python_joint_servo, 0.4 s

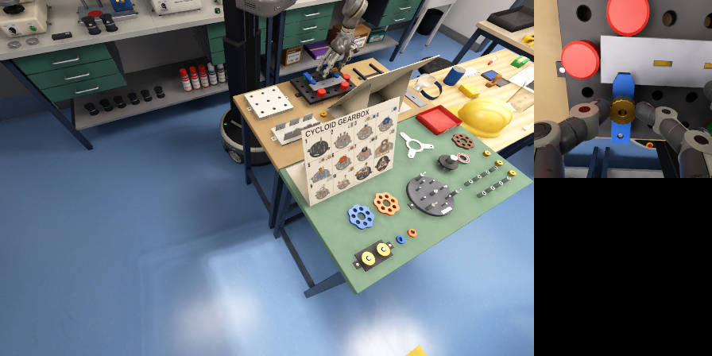R joints -45 51 -42 121 55 41 62, 499 65 907, 0 0 -100, -46 -89 0, 25, tips 0 -26 175, 30 94 176, 0 23 178, -30 95 176. Torso joints 892. Base. Camera 853 -1098 1588, -29 45 -84, 81 59 4
arm.servo_j([-0.790, 0.896, -0.734, 2.111, 0.964, 0.711, 1.073])
arm.gripper.move(0.025)
arm.move_thumb(0.000, -0.026, 0.175)
arm.move_index(0.030, 0.094, 0.176)
arm.move_middle(0.000, 0.023, 0.178)
arm.move_ring(-0.030, 0.095, 0.176)
torso.move(0.892)
base.move(0.000, 0.000, 0.000)

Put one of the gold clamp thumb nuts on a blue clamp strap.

arm.servo_j([-0.937, 1.026, -0.912, 2.110, 1.079, 0.900, 1.836])
arm.gripper.move(0.010)
arm.move_thumb(0.000, -0.012, 0.171)
arm.move_index(0.030, 0.095, 0.176)
arm.move_middle(0.000, 0.001, 0.170)
base.move(0.000, 0.000, 0.001)
